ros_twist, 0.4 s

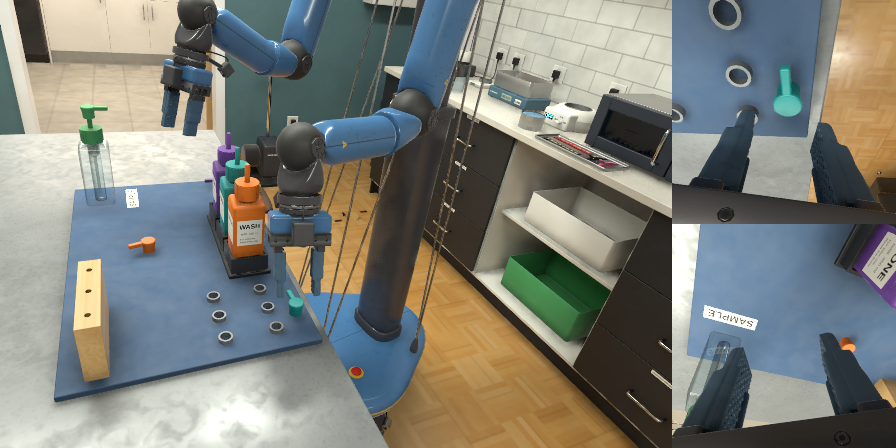R 536 -49 194, 24 9 -97, -34 94 0, 58. L 497 387 66, 13 31 -94, -92 38 0, 48. Base. Camera 830 881 532, -54 -68 -50, -82 57 12

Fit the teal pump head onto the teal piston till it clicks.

right_twist: {linear: {x: 0.000, y: 0.000, z: 0.000}, angular: {x: 0.00, y: 0.00, z: 0.00}}
right_gripper: {position: 0.058}
left_twist: {linear: {x: 0.005, y: 0.011, z: -0.069}, angular: {x: 0.02, y: -0.01, z: 0.03}}
left_gripper: {position: 0.014}
cmd_vel: {linear: {x: 0.000, y: 0.000}, angular: {z: 0.000}}
